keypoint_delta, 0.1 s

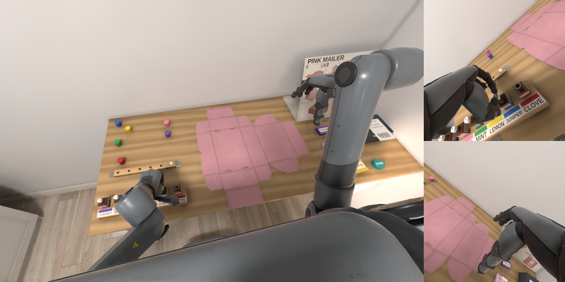R 291 391 387, 0 100 0, -21 0 98, 96, tips 17 -13 122, 29 106 123, 6 107 125, -18 107 121. L -188 629 215, -2 100 0, 18 0 -98, 2, tips 17 -31 108, 25 -56 109, 6 -45 63, -13 -42 56. Base. Camera 712, 0 83 55, 100 0 0

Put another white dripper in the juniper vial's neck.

R500500500 L499505500500501504502501496t501494498i500506497m500500500r500501500 B500500500
